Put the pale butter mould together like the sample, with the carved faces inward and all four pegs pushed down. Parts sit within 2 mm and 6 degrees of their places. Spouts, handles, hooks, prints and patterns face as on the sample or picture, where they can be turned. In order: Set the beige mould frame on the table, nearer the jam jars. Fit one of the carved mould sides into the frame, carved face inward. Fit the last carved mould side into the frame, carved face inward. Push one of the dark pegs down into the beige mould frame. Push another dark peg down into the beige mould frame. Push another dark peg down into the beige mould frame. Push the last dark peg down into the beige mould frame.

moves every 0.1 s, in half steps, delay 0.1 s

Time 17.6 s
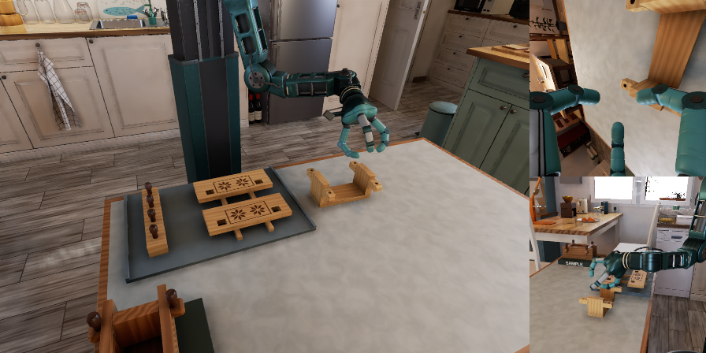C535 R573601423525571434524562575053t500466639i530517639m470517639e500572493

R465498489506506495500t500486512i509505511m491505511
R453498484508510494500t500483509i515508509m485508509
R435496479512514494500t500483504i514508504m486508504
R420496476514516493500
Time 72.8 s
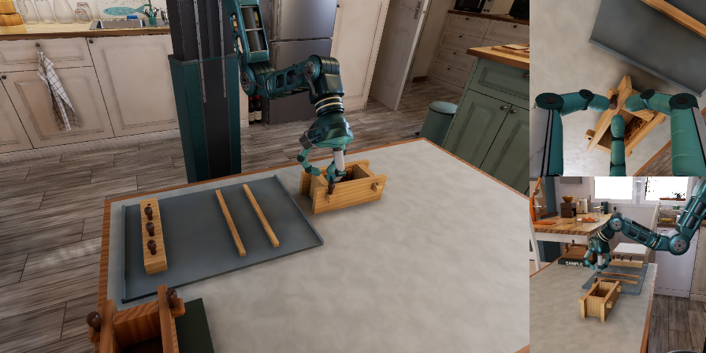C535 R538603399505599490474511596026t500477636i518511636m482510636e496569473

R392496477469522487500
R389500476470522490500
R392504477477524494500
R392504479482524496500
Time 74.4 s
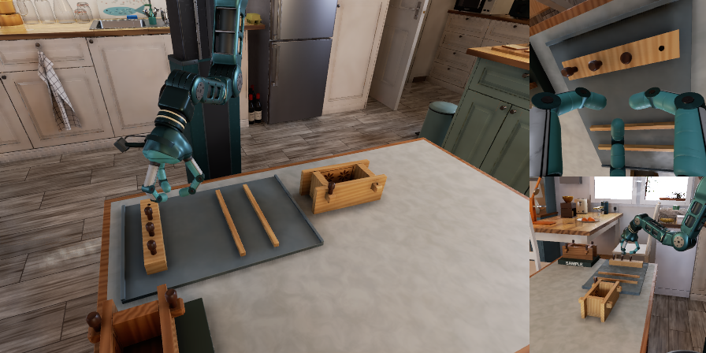C535 R449608382497598483541517590034t500475636i522513637m478513636e473569470

R449540497522510495500
R476548501510504497500
R496540502
R501526502
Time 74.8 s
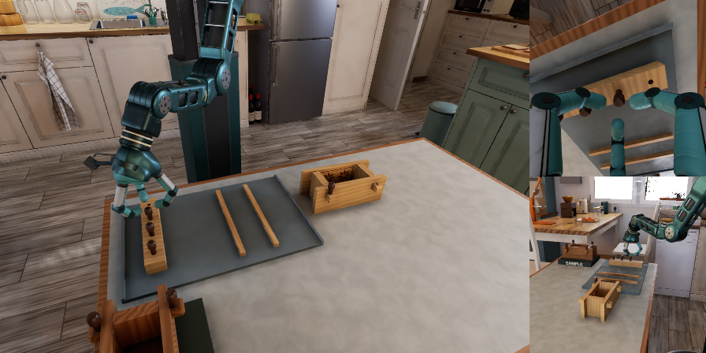C535 R437616381501600500548499588034t500475636i522513637m478513636e466564459

hold
R500506500
hold
hold
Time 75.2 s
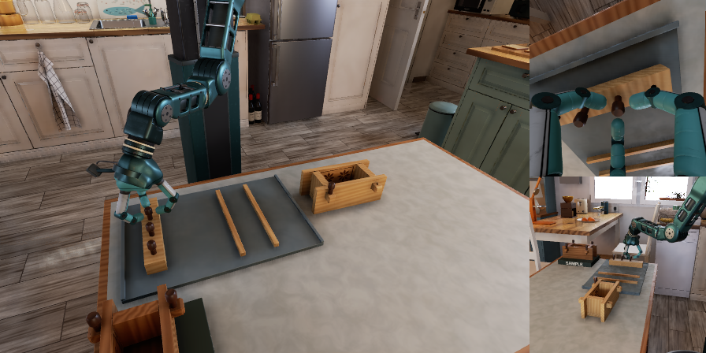C535 R437620381500600500548500588034t500475636i522513637m478513636e466564459

Rt500503501i497498500m502499501
Rt500506501i495497500m504498501
Rt500505500
Rt500504500i495497500m505497500
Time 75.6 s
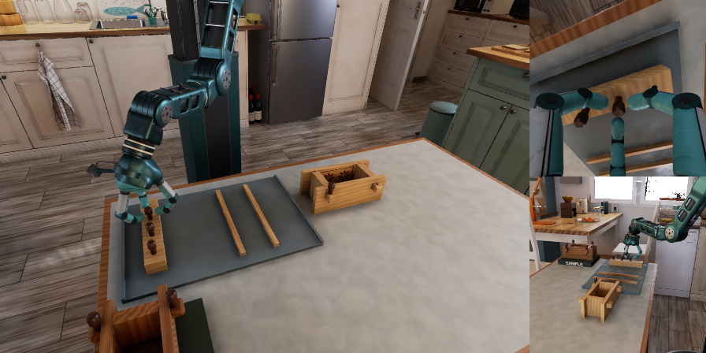C535 R437620381500600500548500588028t500479637i519511637m480511637e466564459

Rt500504500i495497500m505497500
Rt500503500i495497500m505497500
Rt500504500i495497500m505497500
Rt500504500i495497500m505497500
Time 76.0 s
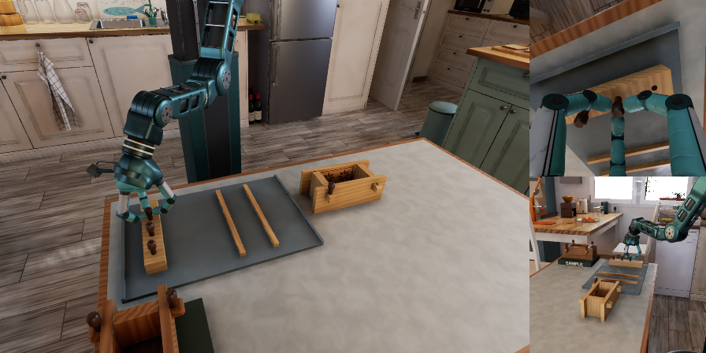C535 R437620381500600500548500588016t500483637i514508637m486508637e466564459

Rt500502499i499500499m501500499
Rt500506495i491495492m509495492
Rt500512489i482490483m518490483
Rt500517486i477487477m524486477
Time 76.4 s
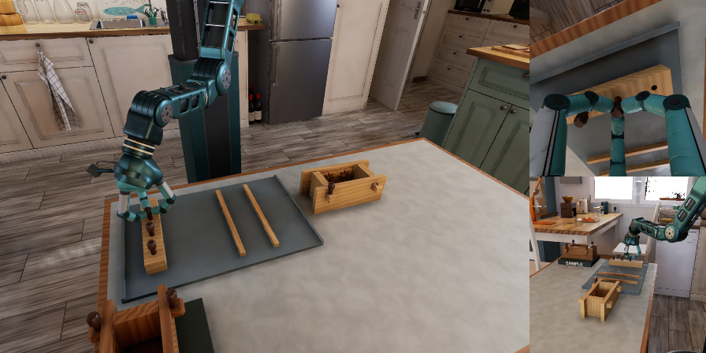C535 R437620381500600500548500588012t500485636i512507636m487507636e466564459

R500498500t500516488m523487479
R500490500i477487479
R500482500
R500466500i477487478
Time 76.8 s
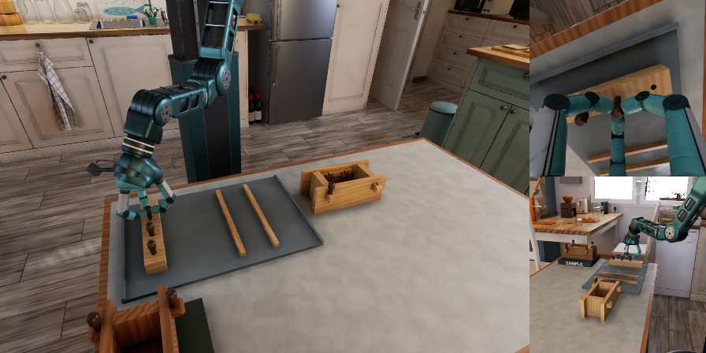C535 R437619381500600500548500588012t500486635i512507636m487507636e466564459

R506450499m523487478
R529444499495494503500
R558448499487488505500
R587462503480482506500
